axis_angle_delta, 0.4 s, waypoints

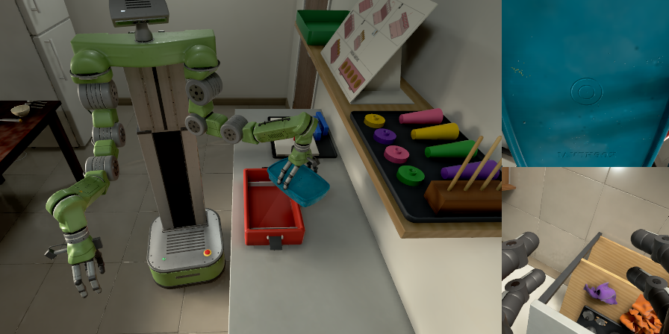R 666 -195 951, 37 6 -93, -91 -17 -37, 76, tips 18 -46 147, 18 46 146, -18 46 146, -18 -46 146. L 339 543 971, 1 1 -100, 44 -90 0, 126, tips 18 85 140, 18 -84 140, -18 -84 140, -18 86 139. Base. Camera 1209 174 1796, -75 15 -64, 18 98 1

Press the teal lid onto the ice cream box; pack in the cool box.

right position: 0.0 -0.1 0.0; gripper: 7.7; thumb: 0.0 0.0 -0.1; index: 0.0 0.1 0.0; middle: 0.0 0.1 0.0; ring: 0.0 -0.1 0.0
left position: -0.3 -5.1 -0.9; rotation: -0.02 -0.01 -1.00 17.0; thumb: 0.0 -1.8 0.7; index: 0.0 2.7 0.9; middle: 0.0 2.7 0.9; ring: 0.0 -2.7 1.0
base: 0.0 0.0 0.0
